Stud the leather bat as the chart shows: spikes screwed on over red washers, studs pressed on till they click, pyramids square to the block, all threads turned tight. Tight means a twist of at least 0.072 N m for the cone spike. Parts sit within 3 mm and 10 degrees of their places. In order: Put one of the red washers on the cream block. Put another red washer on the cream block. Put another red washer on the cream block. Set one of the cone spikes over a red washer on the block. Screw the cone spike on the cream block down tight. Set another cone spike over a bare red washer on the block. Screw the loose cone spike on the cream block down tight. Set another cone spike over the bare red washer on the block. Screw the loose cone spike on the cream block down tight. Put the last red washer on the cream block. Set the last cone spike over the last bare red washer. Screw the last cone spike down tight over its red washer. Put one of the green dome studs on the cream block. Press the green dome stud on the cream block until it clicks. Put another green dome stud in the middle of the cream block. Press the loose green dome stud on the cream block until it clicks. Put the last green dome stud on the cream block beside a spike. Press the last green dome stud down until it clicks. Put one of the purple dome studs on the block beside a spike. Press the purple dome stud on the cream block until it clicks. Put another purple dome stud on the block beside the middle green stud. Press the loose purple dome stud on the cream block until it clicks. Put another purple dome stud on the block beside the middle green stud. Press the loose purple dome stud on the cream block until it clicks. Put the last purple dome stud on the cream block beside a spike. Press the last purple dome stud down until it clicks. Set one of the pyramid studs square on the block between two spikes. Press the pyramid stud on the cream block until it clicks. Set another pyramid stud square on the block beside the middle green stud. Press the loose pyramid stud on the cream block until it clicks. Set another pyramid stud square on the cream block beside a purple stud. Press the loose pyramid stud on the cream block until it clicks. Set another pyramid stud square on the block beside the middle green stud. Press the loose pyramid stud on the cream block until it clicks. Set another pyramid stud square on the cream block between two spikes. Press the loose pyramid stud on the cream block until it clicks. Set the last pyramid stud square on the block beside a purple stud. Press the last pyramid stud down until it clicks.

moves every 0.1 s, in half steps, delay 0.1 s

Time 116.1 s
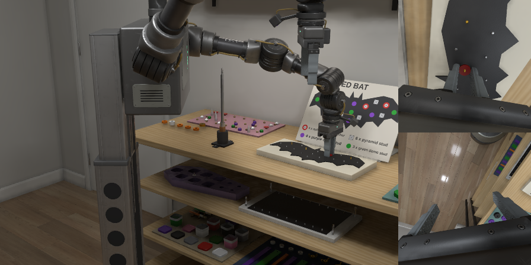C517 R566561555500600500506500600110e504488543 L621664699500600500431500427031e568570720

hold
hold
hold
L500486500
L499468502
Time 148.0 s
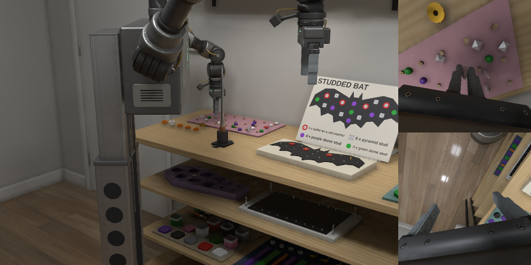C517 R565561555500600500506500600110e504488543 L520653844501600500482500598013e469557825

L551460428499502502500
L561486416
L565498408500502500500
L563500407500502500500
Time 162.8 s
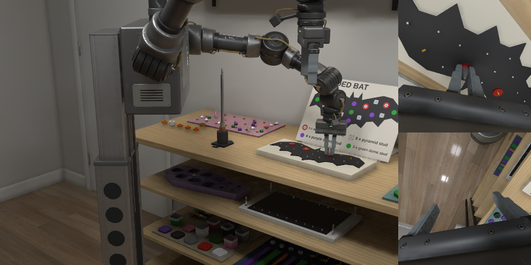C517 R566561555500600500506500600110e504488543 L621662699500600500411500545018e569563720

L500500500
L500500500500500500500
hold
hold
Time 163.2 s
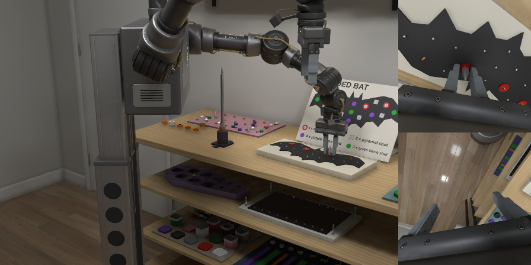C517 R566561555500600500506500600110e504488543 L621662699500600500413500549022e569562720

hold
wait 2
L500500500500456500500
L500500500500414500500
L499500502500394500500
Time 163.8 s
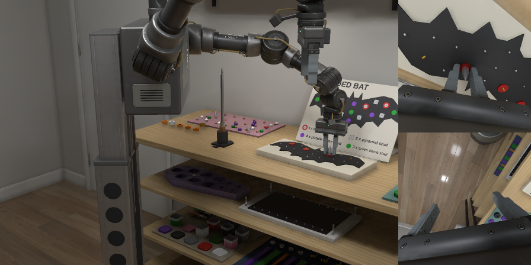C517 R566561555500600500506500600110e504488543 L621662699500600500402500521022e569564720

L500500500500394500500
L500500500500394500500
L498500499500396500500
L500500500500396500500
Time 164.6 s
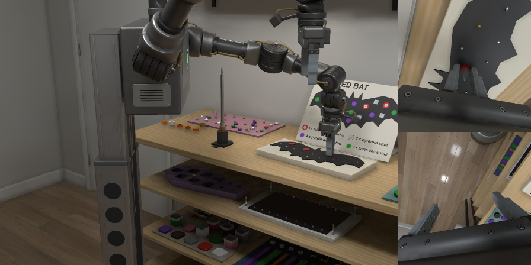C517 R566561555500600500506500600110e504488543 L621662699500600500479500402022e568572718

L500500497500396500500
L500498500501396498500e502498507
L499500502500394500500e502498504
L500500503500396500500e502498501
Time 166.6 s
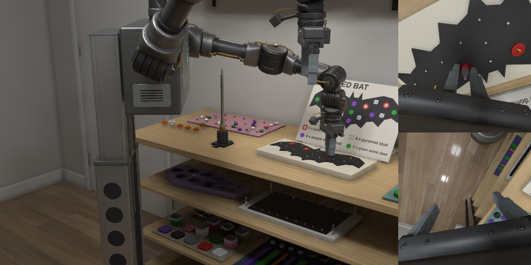C517 R566561555500600500506500600110e504488543 L621662699500600500478500598022e568572719

L502500501500500500478
hold
hold
hold
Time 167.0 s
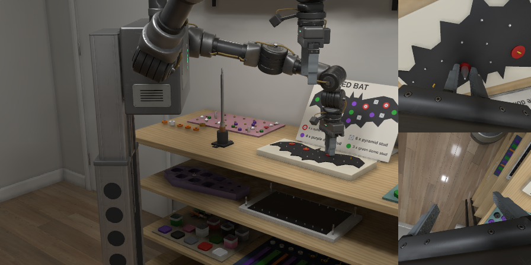C517 R566561555500600500506500600110e504488543 L621662699500600501478499598013e568573718

hold
hold
L498500499500508500500
L498500499500544500500
L498500499499582502500
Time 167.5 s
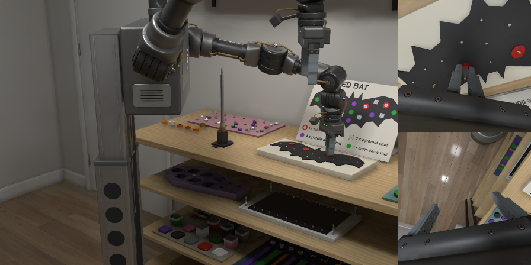C517 R566561555500600500506500600110e504488543 L621662699500600501491500600013e568572719

L500500500499602502500
L500500500500606500500
L500500500500604500500
L499498502500604500500
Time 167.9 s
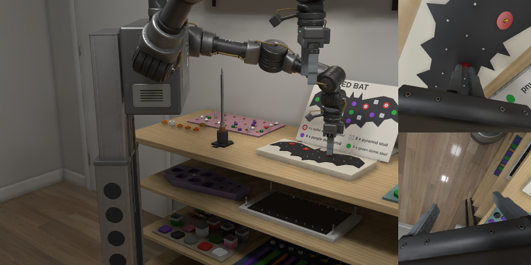C517 R566561555500600500506500600110e504488543 L621662698500600500554500584013e568569720

L499500502500606500500
L500498503500606500500
L500498503500604500500e502492501
L500498503500604500500
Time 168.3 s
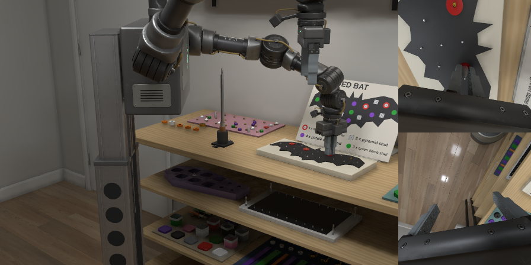C517 R566561555500600500506500600110e504488543 L621662698500600500599500513013e569566721

L502498501500606500500e500500497
L503498503501606498500e498504499
L503498503500604497500e502506501
L503498503498604499500
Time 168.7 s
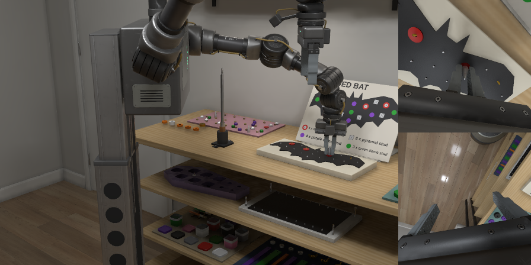C517 R566561555500600500506500600110e504488543 L621662698500600500579500439013e569566721

L503498503500604500500e498498499
L504498501501606498500
L504498501500604497500e502500504
L504498501500604497500
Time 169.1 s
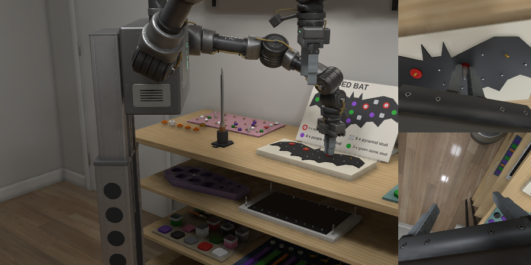C517 R566561555500600500506500600110e504488543 L621662699499600500524500403013e569565721

L504498501498606499500e502504501
L504498501500606500500e498506496
L506498500500606500500e500504494
L504498498498606499500e500498500
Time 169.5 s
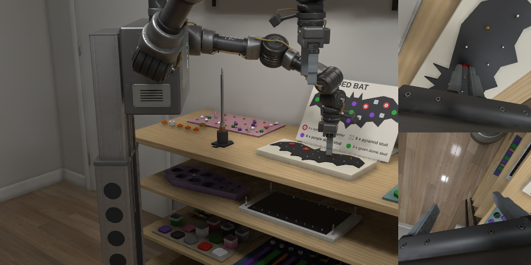C517 R566561555500600500506500600110e504488543 L621662699499600500448500414013e569566721

L504498498498604499500e500498500
L504498498498606499500e499498502
L504498498498606499500e500500503
L503498497498604499500
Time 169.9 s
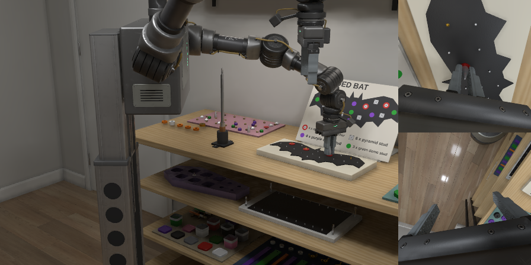C517 R566561555500600500506500600110e504488543 L621662699499600500403500475013e569566721

L503498497498604499500
L503498497498600499510
L501498498500562500509
L501498498500524500500
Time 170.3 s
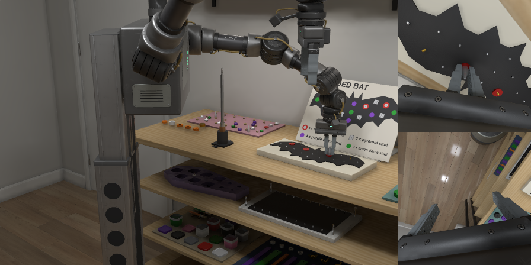C517 R566561555500600500506500600110e504488543 L621662699500600500411500545018e569562721

L500500500
hold
hold
hold
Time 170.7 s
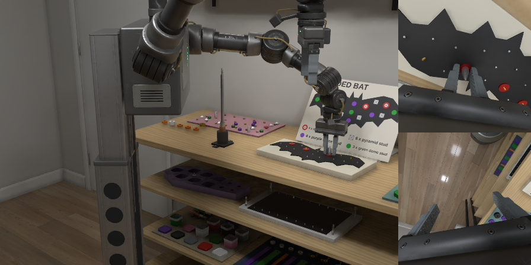C517 R566561555500600500506500600110e504488543 L621662699500600500413500549022e569562721

L500500500500456500500
L500500500500414500500
L500500500500396500500
L500500500500394500500
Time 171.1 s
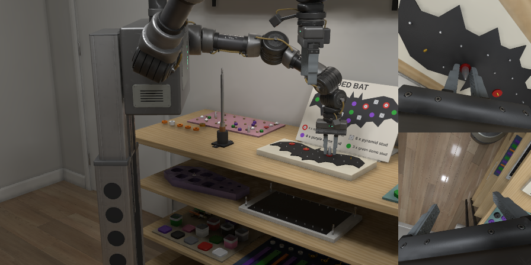C517 R566561555500600500506500600110e504488543 L621662699500600500401500511022e569565721

L500500500500394500500
L500500500500394500500e495530490
L498500499500396500500
L497500500502394501500
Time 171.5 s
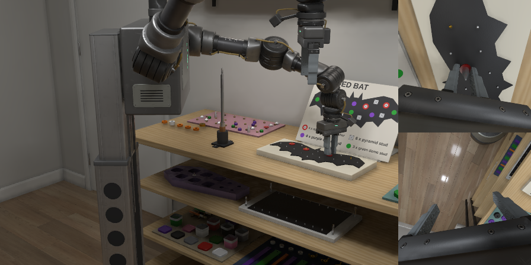C517 R566561555500600500506500600110e504488543 L621662699500600500428500431022e568570720

L500500500502394501500
L498500499500396500500e500506497
L500500500501396498500
L500498503500394500500e502498504
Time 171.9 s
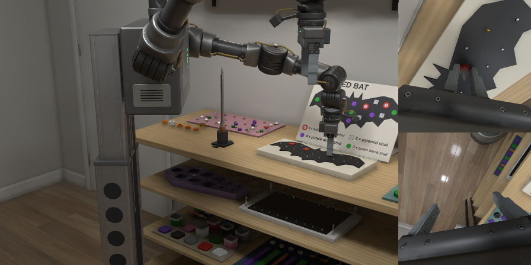C517 R566561555500600500506500600110e504488543 L621662699500600500488500401022e568573718

L499500502500394500500e500498503
L500500500500394500500e500498503
L498500499500394500500e502500501
L500498500500394500500e502498501
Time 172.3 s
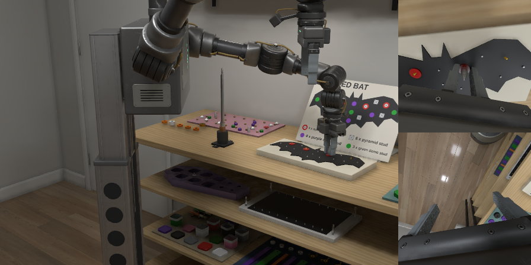C517 R566561555500600500506500600110e504488543 L621662699500600500569500427022e568572719

L502498501500396500500
L500500500500394500500e500502497
L497502500500394500500e502500504
L499500502500394500500e502500504
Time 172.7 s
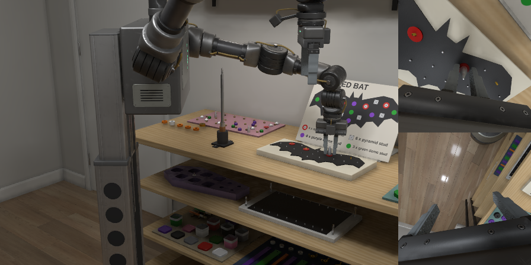C517 R566561555500600500506500600110e504488543 L621662699500600500599500486022e568572719

L499500502500396500500e503500500
L500500500500394500500e501500498
L500498500500394500500e503498500
L500498500500394500500e501498498
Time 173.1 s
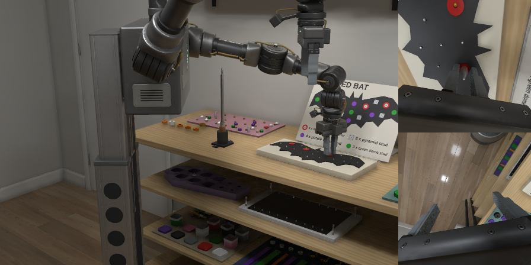C517 R566561555500600500506500600110e504488543 L621662699500600500580500560022e568572719

L500500500500396500500e500498497
L500500500500394500500e498498499
L499500502500394500500
L500500500500402500500e498500499
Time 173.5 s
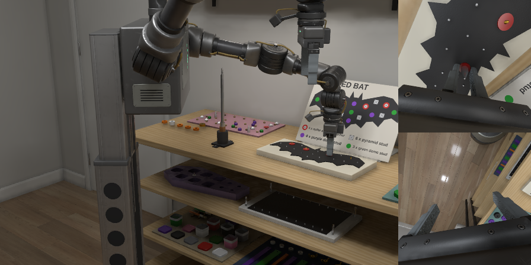C517 R566561555500600500506500600110e504488543 L621662699500600500506500600022e568573718

L498500499499438502500
L500498500500476500500
hold
L499500502500500500478
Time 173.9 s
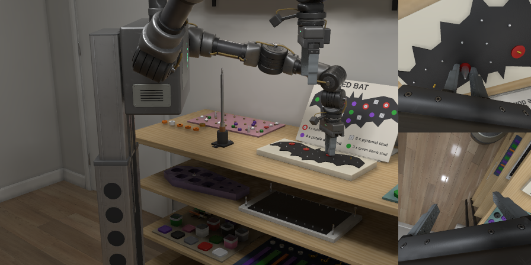C517 R566561555500600500506500600110e504488543 L621662699500600500478500597022e568572718

hold
hold
hold
L500500500500508500500
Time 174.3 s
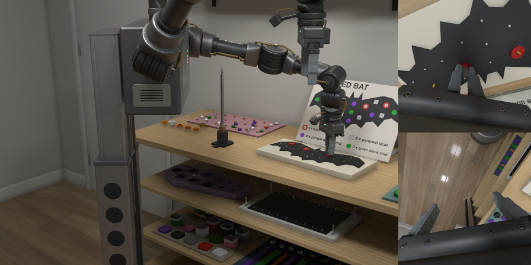C517 R566561555500600500506500600110e504488543 L621662699500600500478500597013e568572718

L500500500500544500500
L500500500500582500500
L500500500500602500500
L500500500500606500500
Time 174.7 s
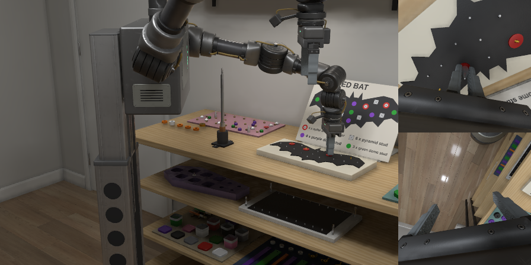C517 R566561555500600500506500600110e504488543 L621662699500600500528500596013e568570719

L500500500500606500500
L500500500500606500500
L502500501500604500500
L502500501500604500500
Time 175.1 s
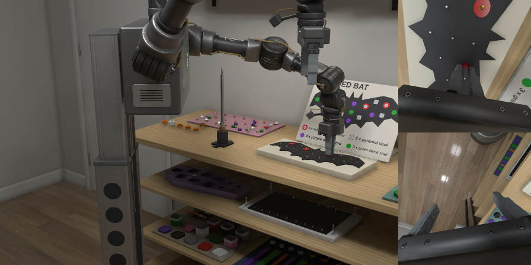C517 R566561555500600500506500600110e504488543 L621662698500600500587500549013e569567721

L502500501500606500500e500496500
L502500501500604500500e498506499
L502500501500604500500
L502500501500604500500e501496498
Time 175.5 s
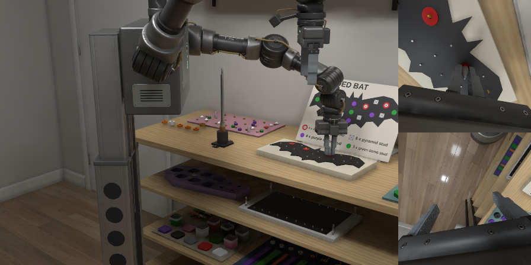C517 R566561555500600500506500600110e504488543 L621662698499600500597500474013e569566721

L503500503500606500500e500500497
L503500503498606499500e502502504
L503500503498604499500e500502503
L504500501500606497500e500500503
